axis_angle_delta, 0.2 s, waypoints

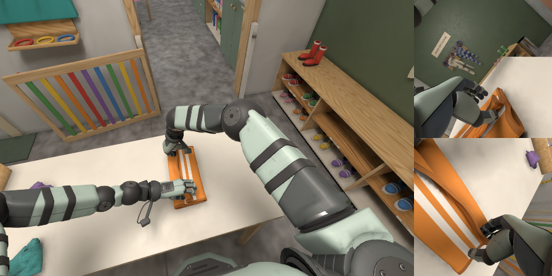R 579 -18 39, 17 -45 -88, 10 89 -43, 35, tips 12 16 105, 18 64 106, 3 63 106, -11 63 103. L 384 -17 41, 2 -46 -89, -1 89 -46, 35, tips 13 -16 105, 17 -62 106, 3 -65 106, -12 -65 103. Base. Head -15 52. Camera 128 -18 693, 59 -16 -79, -26 -97 0

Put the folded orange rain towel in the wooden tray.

right position: 0.0 0.1 0.1; rotation: 0.12 0.99 -0.02 0.5; gripper: 4.5; thumb: 0.0 -0.5 0.0; index: 0.0 0.3 -0.1; middle: 0.0 0.5 -0.1; ring: 0.1 0.5 -0.1
left position: 0.0 0.1 0.1; gripper: 4.5; thumb: 0.0 0.5 0.0; index: 0.0 -0.6 -0.1; middle: 0.0 -0.4 -0.1; ring: 0.1 -0.3 -0.1
base: 0.0 0.0 0.0
